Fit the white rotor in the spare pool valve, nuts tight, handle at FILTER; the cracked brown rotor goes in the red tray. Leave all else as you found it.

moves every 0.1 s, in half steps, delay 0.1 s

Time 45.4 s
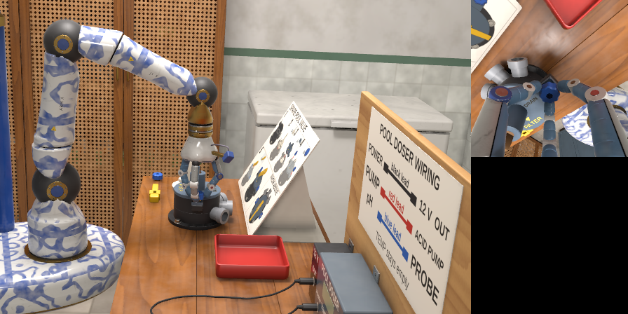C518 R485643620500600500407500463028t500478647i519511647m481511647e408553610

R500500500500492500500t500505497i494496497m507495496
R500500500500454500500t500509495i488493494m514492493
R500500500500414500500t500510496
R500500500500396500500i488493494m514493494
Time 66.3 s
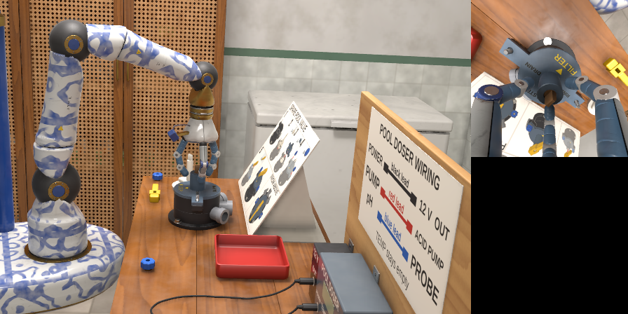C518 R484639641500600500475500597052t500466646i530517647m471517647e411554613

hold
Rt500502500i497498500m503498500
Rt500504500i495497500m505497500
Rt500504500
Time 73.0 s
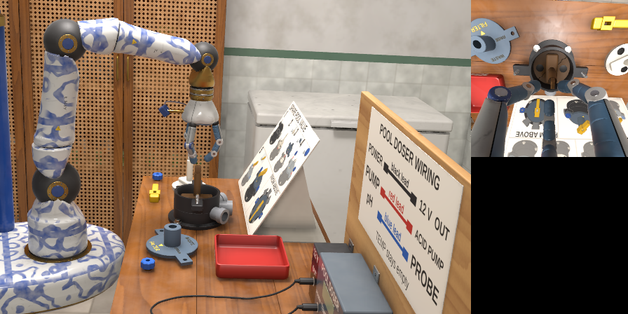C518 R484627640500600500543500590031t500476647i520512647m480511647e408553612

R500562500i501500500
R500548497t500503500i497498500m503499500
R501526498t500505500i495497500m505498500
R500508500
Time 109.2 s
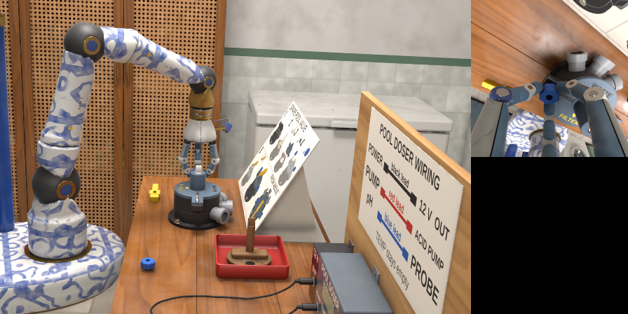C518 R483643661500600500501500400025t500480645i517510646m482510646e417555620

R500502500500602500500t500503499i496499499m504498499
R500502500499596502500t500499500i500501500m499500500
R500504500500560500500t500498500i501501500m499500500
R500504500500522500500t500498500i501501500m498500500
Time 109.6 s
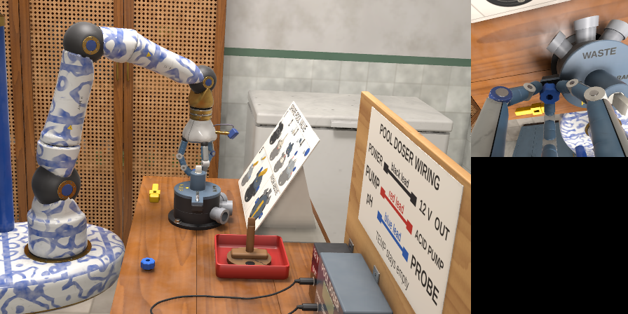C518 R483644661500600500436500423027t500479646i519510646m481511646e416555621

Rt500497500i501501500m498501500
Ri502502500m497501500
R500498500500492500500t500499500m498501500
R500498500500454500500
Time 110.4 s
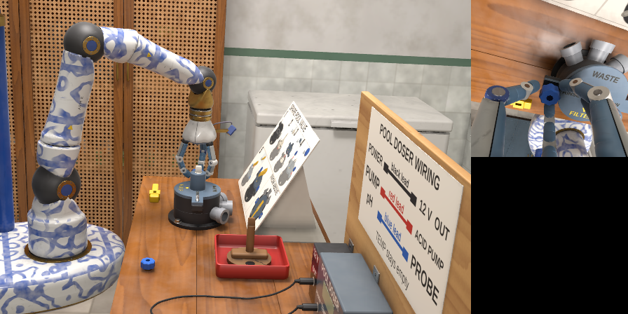C518 R483644661500600500491500400035t500475646i522513646m478513646e416555620

R501500498500392500500
R500500500500392500500
R500500500500394500500
R500500500500394500500
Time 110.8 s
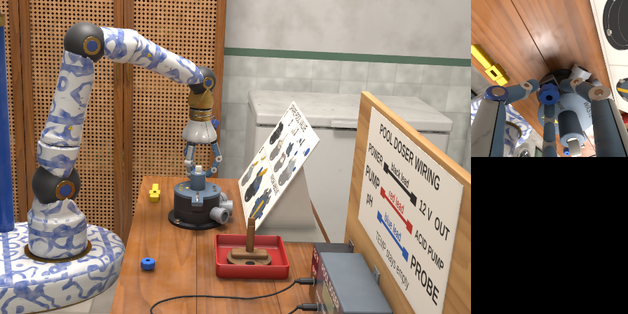C518 R483644661500600500566500425037t500473647i523513646m477513646e417555620

R500498500502392501500
R500498500502392501500
R500500500501390498500
R500500500501392498500
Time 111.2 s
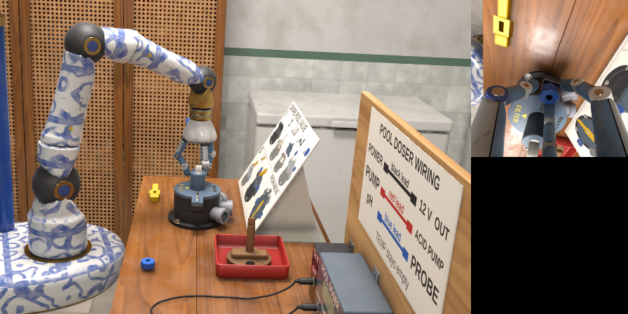C518 R483644661500600500600500496037t500473647i523513646m477513646e417555620

R500500500500392500500
R500500500500392500500
R500500500500392500500
R500500500500394500500
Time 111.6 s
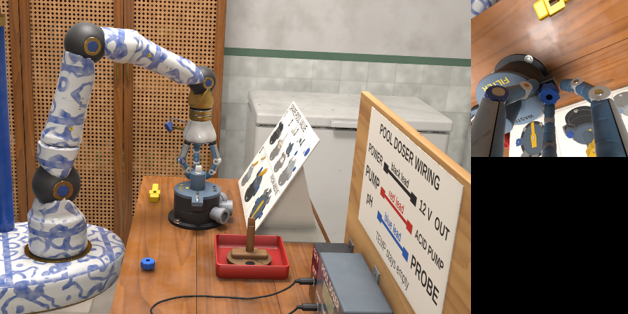C518 R483644661500600500570500571037t500473647i523513646m477513646e417555619

R501500498500394500500
R500500500500392500500
R500500500500392500500
R500500500500392500500
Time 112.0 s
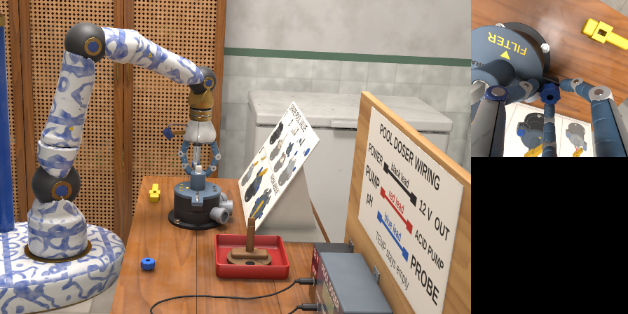C518 R483644661500600500497500600037t500473647i523513646m477513646e418555619

R500498500501394498500
R500498500501392498500
R500500500500392500500
R500500500500392500500
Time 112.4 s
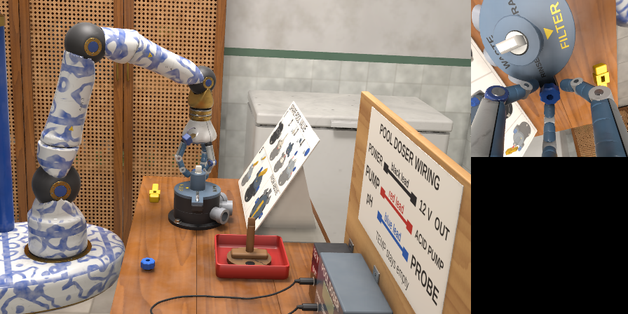C518 R483644661500600500425500566037t500473647i523513646m477513646e418555618

R500500500500392500500t500503500i498499500m502499500
R498500499500392500500t500505500i496498500m504498500
R500500500500400500500t500505500
R500498500501438498500t500505500i496498500m504498500
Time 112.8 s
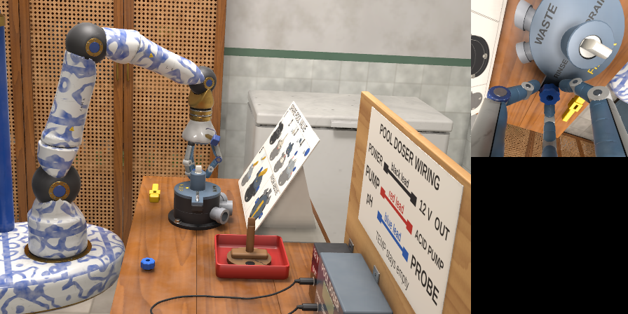C518 R483644661500600500400500491032t500477647i521512646m479512646e418555618

Rt500505500i496498500m504498500
R500500500500498500500t500500499m499500500
Rt500502499i500499500m501499500
R498500499500508500500t500507497i494496497m507496497
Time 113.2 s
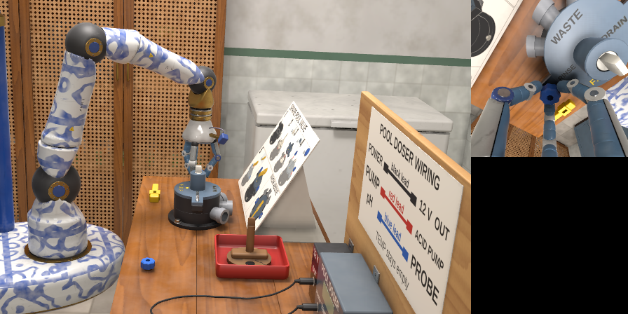C518 R483644661500600500404500473028t500478647i519511647m480511647e418555618

R498500499500546500500t500511496i489494495m513493494
R500500500500586500500i489494495
R500500500500604500500t500511495i488495494m512493494
R500500500500606500500t500512495i487494493m513491493
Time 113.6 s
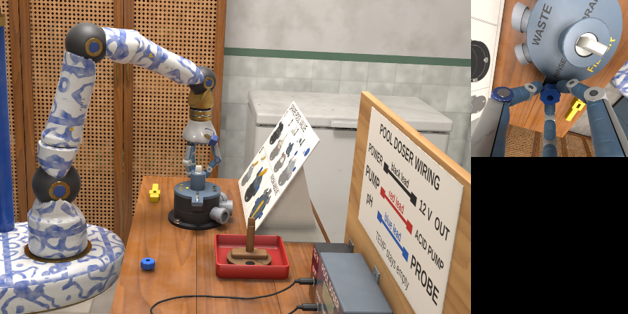C518 R483644661500600500401500517025t500480646i518510646m482511646e418555618

R500500500499606502500t500513494i485493492m514490492
R500498500499608502500i484492492m515490492
R500498500500608500500
R499498502500608500500
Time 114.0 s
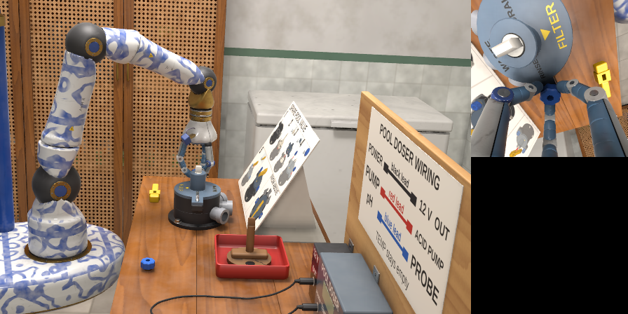C518 R483644660500600500444500583025t500480646i518510646m483511646e418555618

R500498500500608500500
R500500500500608500500
R500498500500608500500
R502498501500606500500
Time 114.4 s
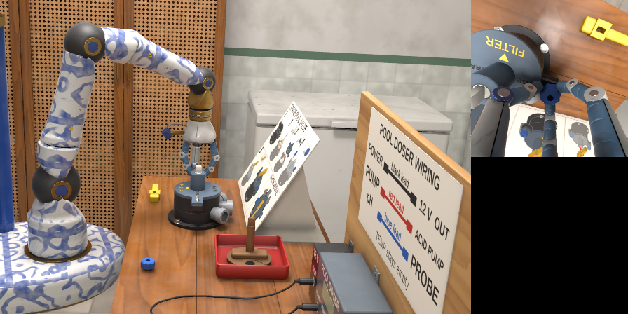C518 R483644660500600500522500597025t500480646i518510646m483511646e417555619

R502500501500606500500
R502498501500608500500i483494492m514489492
R502498501500608500500
R502498501500608500500
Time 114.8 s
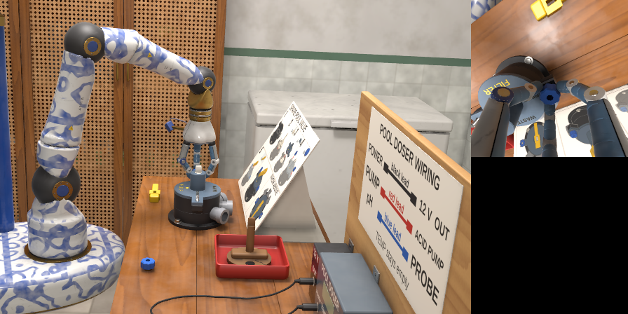C518 R483644661500600500586500551025t500480646i518509646m483510646e417555619

R503498500500608500500
R503498500500606500500
R501498498500608500500
R501498498500608500500
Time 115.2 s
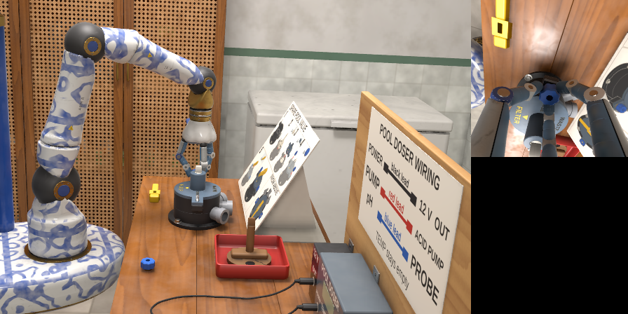C518 R483644661500600500596500473025t500479646i518510646m482509646e417555620

R501498498500608500500
R501498498500608500500e493500508
R501498498500608500500
R501498498498608499500
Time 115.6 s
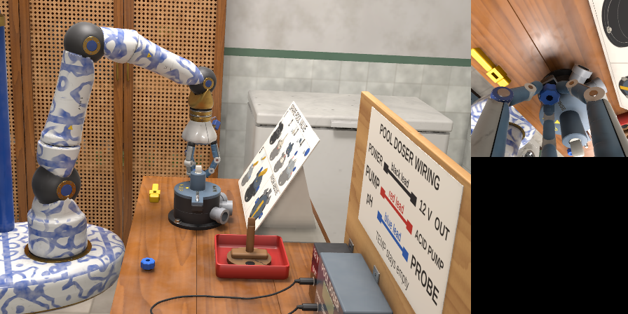C518 R483644661500600500546500411025t500480646i517510646m482509646e417555620

R501498498497608500500
R500498500500606500500t500510496i489495495m512493495
R500498500500606500500t500503499i496498499m504498499
R498498499500600500500t500499500i501500500m500500499
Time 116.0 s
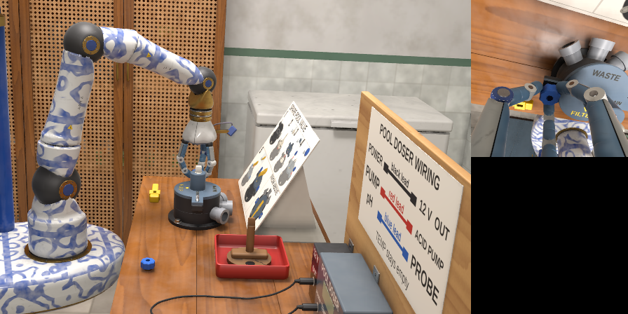C518 R483644661500600500467500406025t500480646i517510646m482510646e416555621

R498500499500562500500t500499500m499500500
R500500500500522500500t500498499i501501499m498500499
Rt500498500i501502500m498500500
R500500500t500496500i503503500m497501500
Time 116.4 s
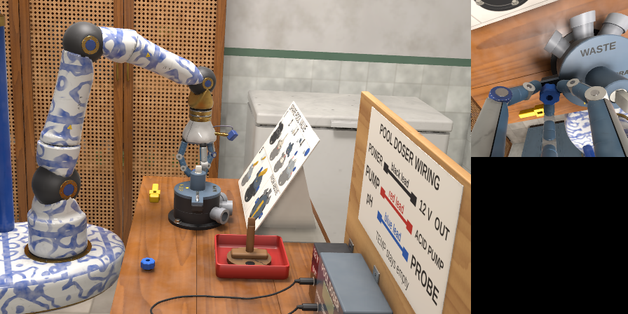C518 R483644661500600500434500425029t500477646i519510646m480511646e416555621

Rt500497500
R500500500500492500500
R500500500500454500500t500499500m499502500
R500500500500414500500i501501500
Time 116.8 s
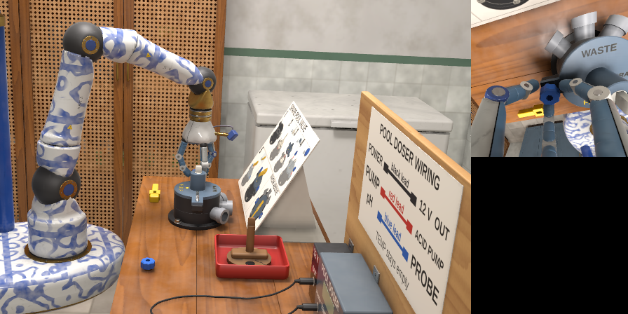C518 R483644661500600500439500421035t500474646i522513646m477512646e416555621

R500498500500396500500
R500498500500394500500
R500500500501392498500
R501500498501392498500
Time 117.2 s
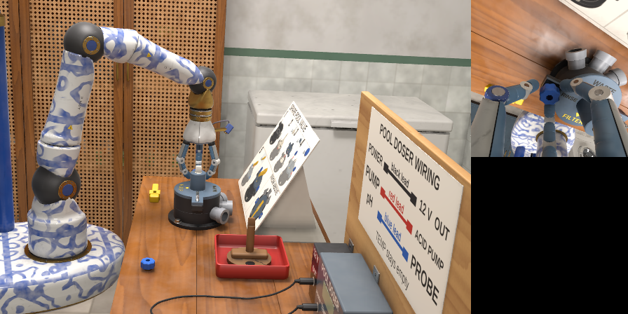C518 R483644661500600500512500401037t500474647i523514646m477513646e416555621

R500500497500394500500
R500500500500394500500
R500500500500392500500
R500500500500392500500
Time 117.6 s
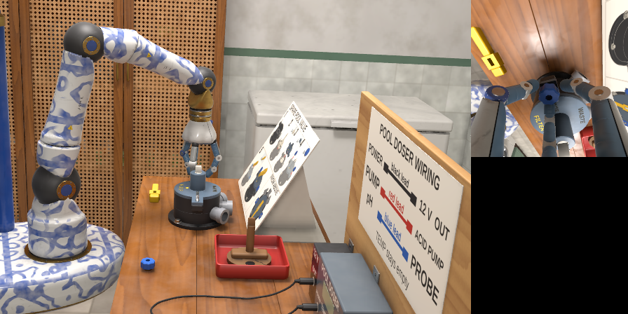C518 R483644661500600500580500440037t500474647i523514646m477513646e417555620

R500500500500392500500
R500500500502394501500
R500498500502394501500
R500498500500392500500
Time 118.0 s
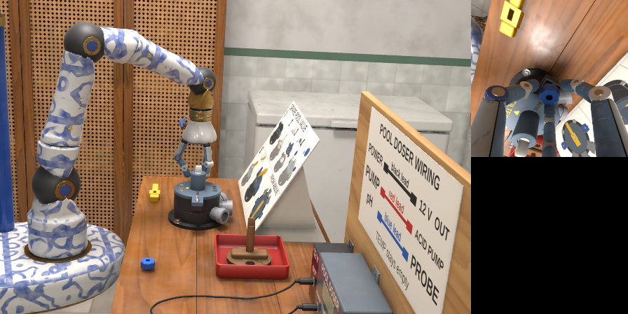C518 R483644661500600500598500517037t500474647i523514646m477513646e417555620

R500500500501392498500
R500500500500394500500
R500500500500394500500
R500500500500392500500
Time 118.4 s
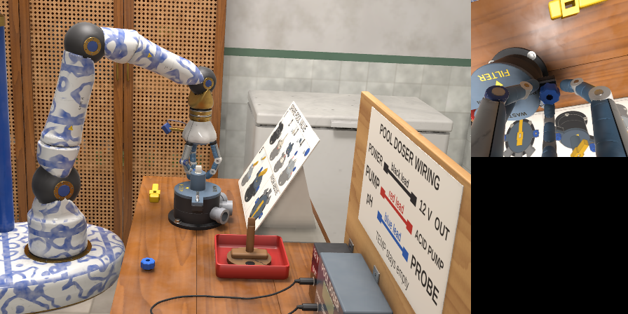C518 R483644661500600500555500584037t500474647i523514646m477513646e417555619

R500500500500392500500
R500500500501394498500
R500500500501394498500
R498498499500394500500
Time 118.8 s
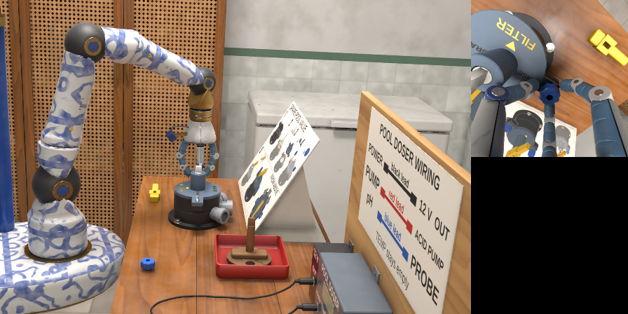C518 R483644661500600500477500597037t500474647i523514646m477513646e417555619

R500498500500392500500
R501500498500394500500
R500500500500392500500
R500500500500392500500t500503500i499499500m502499500
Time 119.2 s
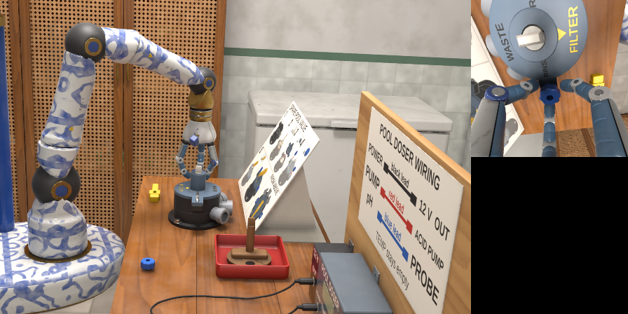C518 R483644660500600500413500550037t500474647i523514646m477513646e418555619

R500500500501392498500t500505500i497498500m504498500
R500500500501402498500
R500498500500438500500t500505500i497498500m504498500
R500498500500478500500t500501500i497498500m504497500
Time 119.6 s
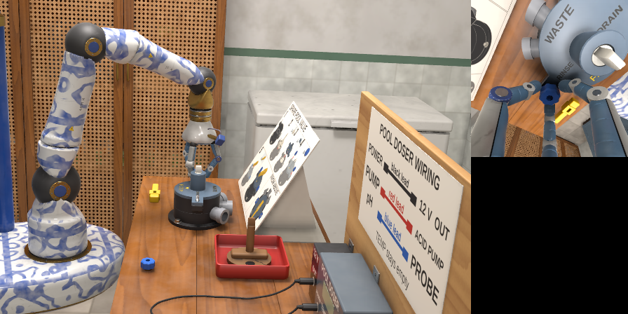C518 R483644661500600500403500478030t500478647i521512646m480512647e418555618

Ri497498501m499500500
Rt500499500i497498501m499500500
R500500500500508500500t500504499i498499499m505498498
R500500500500546500500t500508497i493496496m510495496
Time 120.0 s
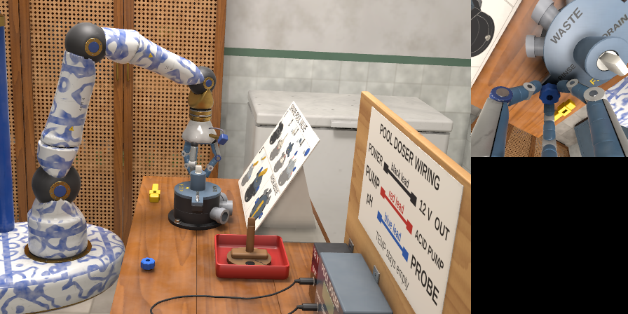C518 R483644661500600500403500474029t500478647i519511647m480511647e418555618

R500500500500586500500
R498500499500604500500t500508497i491496496m509494496
R498500499499606502500t500509496i489495495m510493495
R498500499499608502500t500510496i488494494m512492494
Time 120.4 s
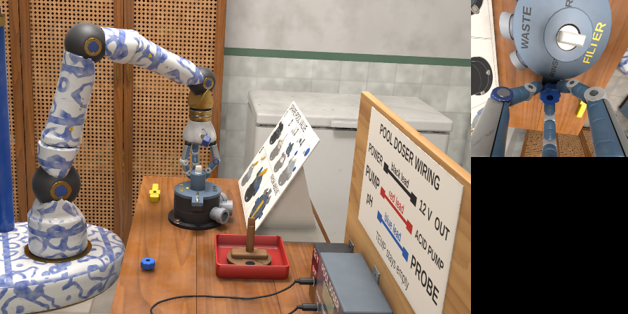C518 R483644661500600500407500536026t500479647i518510646m482510646e418555618

R500500500500608500500t500511495i487494493m514492493
R500500500500606500500t500512494i485493492m515491492
R500498500499608502500t500513494i485492492m516491492
R500498500499608502500
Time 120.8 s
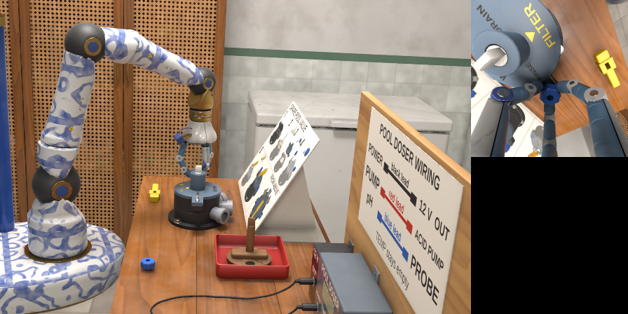C518 R483644660500600500463500593025t500480646i518510646m482510646e418555619

R500498500500608500500
R500498500500608500500
R500498500500606500500
R500498500500606500500
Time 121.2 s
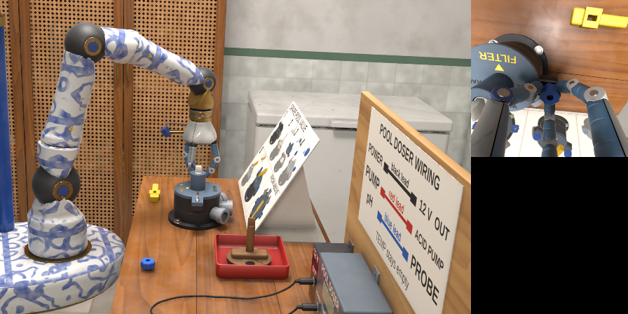C518 R483644660500600500542500591025t500480646i518510646m483510646e417555619

R500498500500608500500
R500498500500608500500
R500498500500606500500i484493492
R502498501500608500500
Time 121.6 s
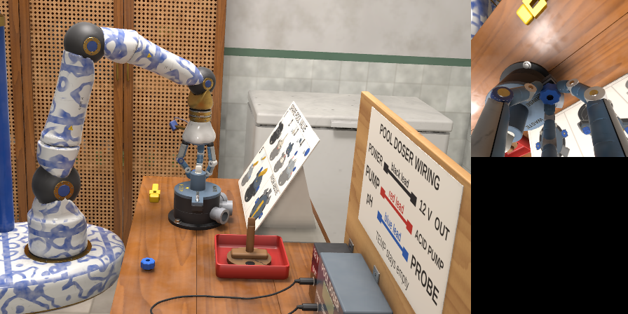C518 R483644660500600500595500532025t500480646i518509646m483510646e417555619

R502498501500608500500
R502498501500608500500
R503498500500608500500
R501498498500606500500
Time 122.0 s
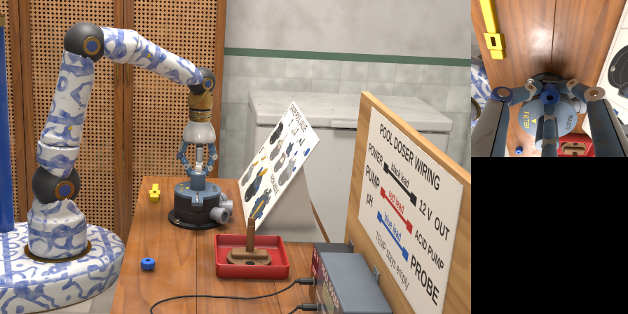C518 R482644661500600500588500452025t500480646i518510646m483510646e417555620

R501498498500608500500
R501498498500608500500
R501498498500608500500
R501498498500606500500
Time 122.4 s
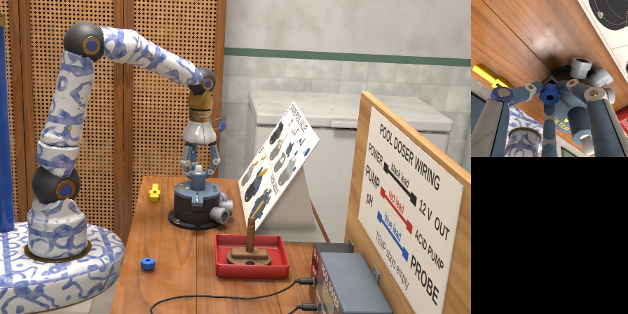C518 R482644661500600500526500403025t500480646i518510646m483510646e417555620

R501498498499608502500t500510496i488495495m512493494
R501498498499608502500t500503499i496498499m504498499
R501498498500600500500t500499500i501500500m499500500
R501500498500562500500t500499500i501501500m499501500
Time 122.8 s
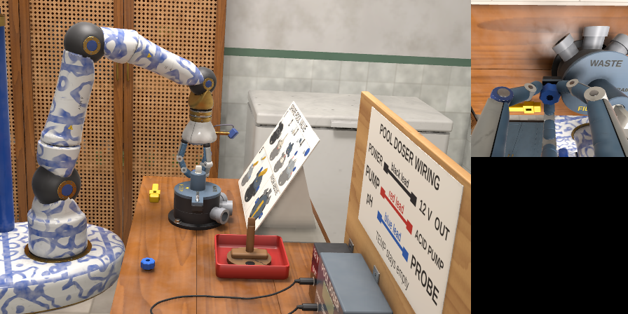C518 R483644661500600500448500414026t500479646i519510646m482510647e417555621

R501500498500522500500t500498499i502501499m499501499
Rt500498499m499501499
Rt500497500i503502500m497501500
Rm497501500
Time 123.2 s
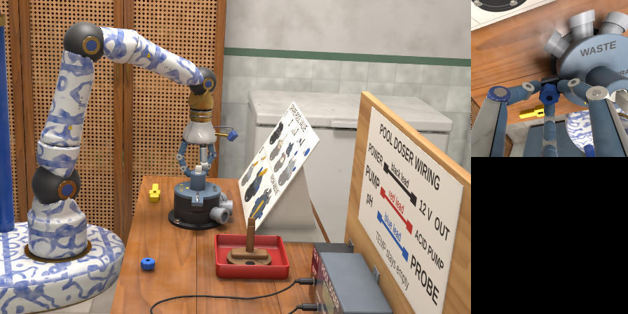C518 R483644660500600500433500426031t500476646i520511645m480512646e416555621

R500500500500492500500m498501500
R500500500500454500500t500499500
R500500500500414500500t500499500m499501500
R498500499500396500500t500499500i501501500
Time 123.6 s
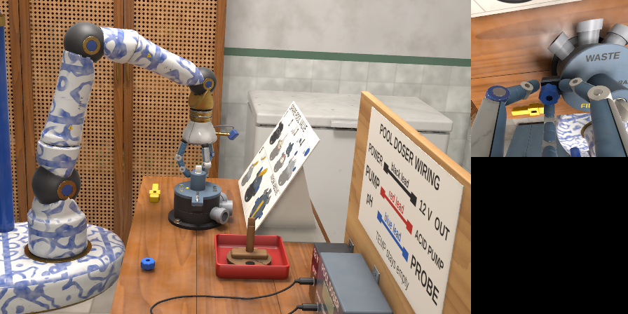C518 R483644660500600500453500412035t500474646i522512646m477513646e417555621

R498498499501394498500t500499500
R500498500501394498500
R500500500500392500500i501501501
R500500500500392500500
